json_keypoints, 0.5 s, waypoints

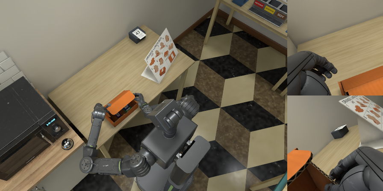R 514 -178 913, 90 30 -31, 31 -95 0, 0, tips 14 32 104, 18 44 105, 4 44 105, -11 43 101, -23 43 92. L 548 60 1015, -7 -42 -90, -100 -2 9, 64, tips 13 -1 104, 17 -77 106, 3 -77 105, -11 -77 102, -23 -78 90. Base. Camera -134 371 2437, 34 -35 -87, -74 -67 -2
{"right": {"points": [405.3, -213.3, 949.7, 510.5, -168.0, 912.7, 516.8, -187.0, 912.7], "thumb": [13.9, 31.8, 104.0], "index": [18.3, 44.3, 104.9], "middle": [3.7, 43.6, 105.0], "ring": [-10.5, 43.0, 101.0], "little": [-23.0, 42.6, 92.0]}, "left": {"points": [557.0, 110.5, 1123.1, 506.6, 59.0, 1018.5, 589.9, 60.3, 1011.1], "thumb": [12.8, -1.0, 104.5], "index": [17.3, -77.1, 105.7], "middle": [2.9, -77.5, 105.5], "ring": [-10.7, -77.4, 102.2], "little": [-23.1, -78.2, 89.9]}, "base": [0.0, 0.0, 0.000]}

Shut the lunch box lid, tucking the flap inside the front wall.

{"right": {"points": [405.6, -214.4, 949.0, 510.7, -168.5, 912.2, 517.1, -187.6, 912.2], "thumb": [14.5, 44.3, 100.0], "index": [17.4, 37.0, 101.7], "middle": [3.7, 38.1, 102.3], "ring": [-10.5, 43.5, 101.7], "little": [-22.9, 42.5, 92.0]}, "left": {"points": [628.5, -34.3, 1119.0, 534.1, -39.6, 1034.1, 606.7, -56.3, 995.7], "thumb": [12.9, -1.1, 104.5], "index": [17.2, -77.2, 105.7], "middle": [3.0, -77.6, 105.5], "ring": [-10.7, -77.6, 102.2], "little": [-23.1, -77.6, 90.3]}, "base": [0.1, 0.0, 0.000]}
